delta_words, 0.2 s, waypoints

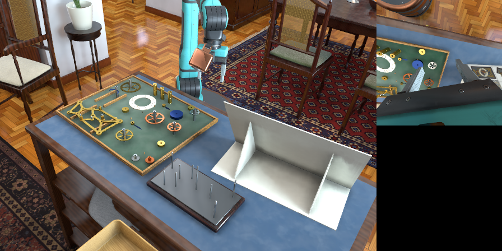R 107 638 1138, 1 100 -9, 96 -3 -26, 79. Base. Camera 820, 2 61 79, 100 -3 0

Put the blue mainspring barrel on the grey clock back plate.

R left 61 down 41 near 5 tipnear 3 ccw 8 tipleft 1 close 5
